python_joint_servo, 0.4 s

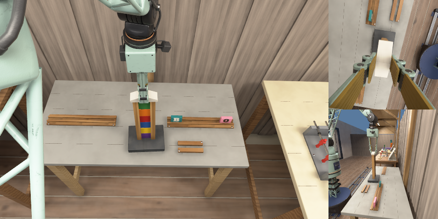R joints 12 31 103 0 46 -105, 755 -161 363, 0 0 -100, -100 -4 0, 35. Torso joints 155. Base. Camera 232 -202 1017, 57 -4 -82, -2 -100 4
arm.servo_j([0.218, 0.542, 1.799, -0.002, 0.800, -1.828])
arm.gripper.move(0.035)
torso.move(0.155)
base.move(0.000, 0.000, 0.000)

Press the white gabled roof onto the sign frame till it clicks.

arm.gripper.move(0.066)
